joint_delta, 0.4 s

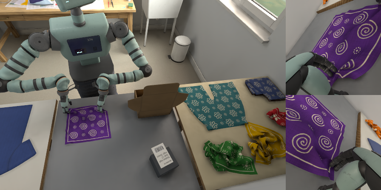R joints 45 63 -76 143 60 -118 153, 314 -208 803, -11 5 -99, 92 -38 -12, 44, tips 13 11 105, 18 68 105, 3 68 105. L joints 53 32 -72 120 51 -96 95, 377 -1 803, -5 2 -100, -89 46 5, 45, tips 13 -10 105, 18 -68 105, 3 -68 105. Torso joints 235. Base. Camera 968 16 1704, -54 26 -80, 35 93 6

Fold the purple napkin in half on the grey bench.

R442493611512537460441500t500500500i500500500m500500500 L512510518527538461526499t500500500i500500500m500500500 B500500500
